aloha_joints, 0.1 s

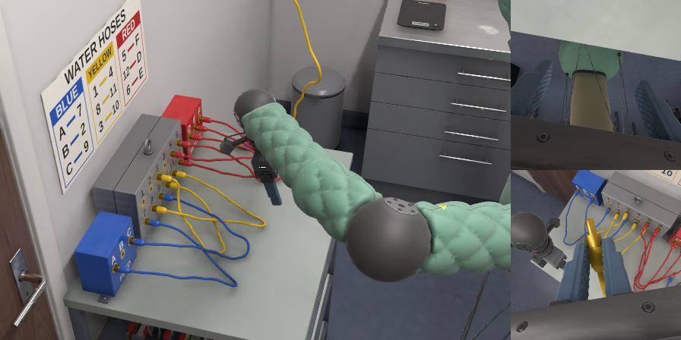R joints 148 35 -115 99 124 -57 19, 749 -49 626, 49 42 -76, 64 -77 -1, 15. L joints 122 41 -117 109 -53 80 -126, 678 140 244, -25 -10 -96, -4 -99 11, 84. Torso joints 629. Base. Camera 501 1300 1238, 15 -76 -63, -98 -20 1
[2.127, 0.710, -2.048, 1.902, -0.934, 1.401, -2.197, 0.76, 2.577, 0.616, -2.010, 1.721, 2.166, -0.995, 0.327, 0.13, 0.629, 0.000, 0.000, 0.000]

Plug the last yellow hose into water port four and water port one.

[2.041, 0.594, -2.043, 1.771, -0.805, 1.448, -2.142, 0.76, 2.641, 0.561, -2.070, 1.719, 2.090, -0.989, 0.531, 0.00, 0.630, 0.000, 0.000, 0.000]
